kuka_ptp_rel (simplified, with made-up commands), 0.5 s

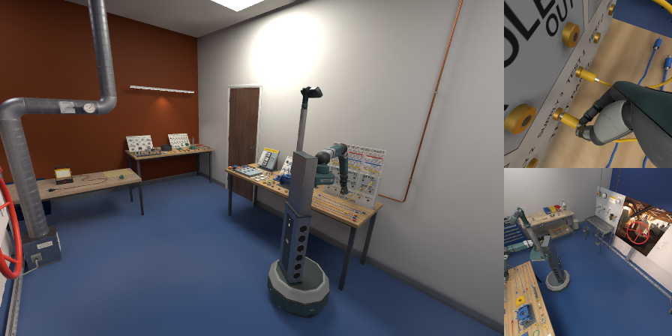R joints -31 76 79 6 107, 579 344 867, 7 71 -70, 37 -67 -65, 0, tips 14 37 124, 17 54 126, 7 44 64. Torso joints 855. Base. Camera -883 -1442 1711, 24 93 -28, 97 -23 5

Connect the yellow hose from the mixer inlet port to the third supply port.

PTP_REL {A1 0.03, A2 0.46, A3 -2.60, A4 2.15, A5 -0.03}
SET_middle({middle_x 0.0, middle_y 1.0, middle_z -1.4})
SET_base({forward -0.4, left 0.0, turn_left -0.04})
